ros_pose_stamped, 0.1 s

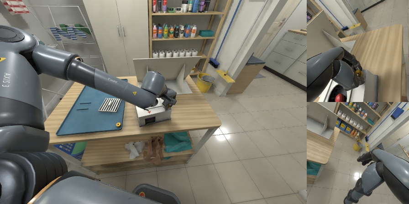R 380 -418 371, 1 0 -100, 100 1 1, 96, tips 17 -13 122, 29 106 123, 6 107 125, -18 107 121. L 508 38 106, -1 0 -100, -91 41 1, 16, tips 18 -30 123, 25 -61 124, 6 -63 123, -14 -42 56. Base. Head 15 45. Camera 128 20 512, 68 18 -71, 25 -97 0
right_pose: {position: {x: 0.3801, y: -0.4183, z: 0.3713}, orientation: {x: 0.705, y: 0.709, z: 0.004, w: 0.003}}
right_gripper: {position: 0.0960}
right_thumb: {thumb_x: 0.0169, thumb_y: -0.0127, thumb_z: 0.1219}
right_index: {index_x: 0.0291, index_y: 0.1060, index_z: 0.1235}
right_middle: {middle_x: 0.0056, middle_y: 0.1070, middle_z: 0.1246}
right_ring: {ring_x: -0.0180, ring_y: 0.1068, ring_z: 0.1211}
left_pose: {position: {x: 0.5081, y: 0.0376, z: 0.1064}, orientation: {x: 0.541, y: -0.841, z: -0.001, w: 0.004}}
left_gripper: {position: 0.0155}
left_thumb: {thumb_x: 0.0178, thumb_y: -0.0302, thumb_z: 0.1229}
left_index: {index_x: 0.0248, index_y: -0.0615, index_z: 0.1240}
left_middle: {middle_x: 0.0056, middle_y: -0.0631, middle_z: 0.1234}
left_ring: {ring_x: -0.0135, ring_y: -0.0425, ring_z: 0.0564}
base: {forward: 0.0000, left: 0.0000, turn_left: 0.000}
head: {pan: 0.254, tilt: 0.790}

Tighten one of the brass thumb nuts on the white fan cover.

right_pose: {position: {x: 0.3804, y: -0.4182, z: 0.3714}, orientation: {x: 0.705, y: 0.709, z: 0.003, w: 0.003}}
right_thumb: {thumb_x: 0.0168, thumb_y: -0.0127, thumb_z: 0.1219}
right_index: {index_x: 0.0291, index_y: 0.1059, index_z: 0.1235}
left_pose: {position: {x: 0.5081, y: 0.0384, z: 0.1072}, orientation: {x: 0.375, y: -0.927, z: 0.003, w: 0.000}}
left_gripper: {position: 0.0002}
left_thumb: {thumb_x: 0.0188, thumb_y: -0.0507, thumb_z: 0.1160}
left_index: {index_x: 0.0238, index_y: -0.0511, index_z: 0.1209}
left_middle: {middle_x: 0.0056, middle_y: -0.0555, middle_z: 0.1203}
left_ring: {ring_x: -0.0134, ring_y: -0.0421, ring_z: 0.0569}
